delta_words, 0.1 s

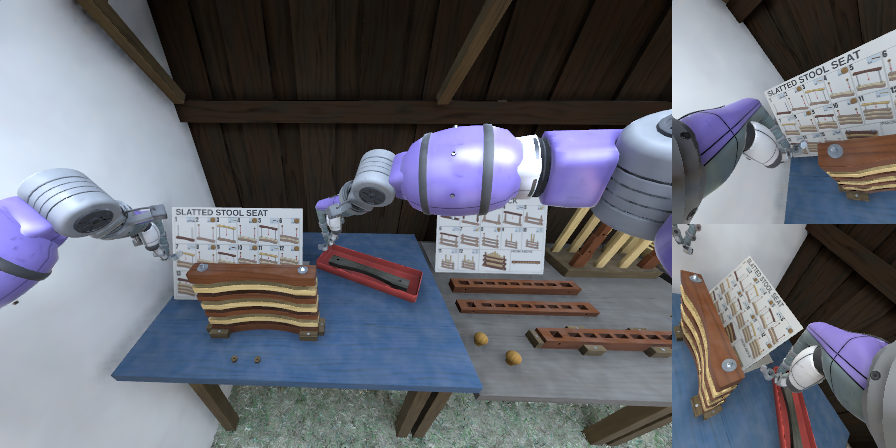R -16 319 429, -5 100 7, -57 -9 81, 0, tips 15 38 124, 17 52 126, 6 45 63, -10 43 56. L -380 322 379, -4 100 8, 41 9 -91, 0, tips 15 -40 124, 17 -54 125, 7 -45 63, -10 -42 56. Base. Head 2 33. Camera 1450, 0 55 84, 100 0 0

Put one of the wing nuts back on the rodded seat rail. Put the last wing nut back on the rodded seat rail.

R left 36 down 3 near 24 tipaway 0t501509496i502490496m500500500r500499501 L right 34 down 2 away 7 tipaway 0t501492497i501508497m500500500r500500501 B500500500
